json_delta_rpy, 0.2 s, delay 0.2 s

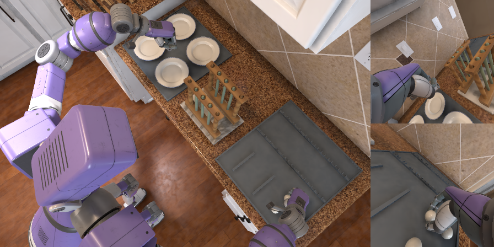R 579 -478 29, 0 -1 -100, 100 9 0, 23, tips 15 27 124, 24 65 125, 7 64 125, -10 40 63. L 605 237 303, 17 -9 -98, -85 49 -19, 0, tips 35 -65 102, 21 -42 63, 6 -40 64, -10 -38 59. Base. Camera 273 -269 1118, 19 27 -94, 74 -67 -5

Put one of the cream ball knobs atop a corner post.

{"right": {"position": {"x": 7.8, "y": 20.1, "z": 33.5}, "rotation": {"roll": 0.0, "pitch": -0.1, "yaw": 0.7}, "grip": 0.08, "thumb": {"thumb_x": 0.1, "thumb_y": 1.1, "thumb_z": -0.8}, "ring": {"ring_x": 0.0, "ring_y": 0.0, "ring_z": -1.8}}}
